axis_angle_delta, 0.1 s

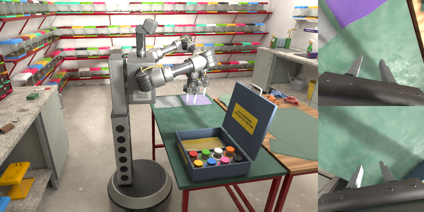R 404 3 167, 0 0 -100, 79 -62 0, 46. L 519 151 167, 0 0 -100, 79 -62 0, 46. Base. Camera 52 -1432 799, 7 91 -42, 100 -8 0

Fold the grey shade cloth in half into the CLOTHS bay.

right position: 0.0 0.0 0.0
left position: 0.0 0.0 0.0
base: 0.0 0.0 7.5
